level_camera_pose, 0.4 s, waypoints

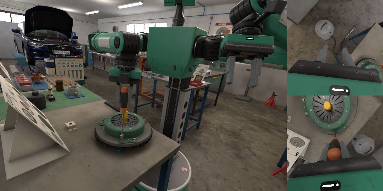R -58 203 516, -1 100 1, 100 1 -6, 29. L 262 61 362, -12 88 -46, -97 0 26, 45. Base. Camera 445, 3 33 94, 100 -9 0
R486551379499600501600501494029 L566515341488588454403500526045 B500500500

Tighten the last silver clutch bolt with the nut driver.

R486552379499600501600501494000
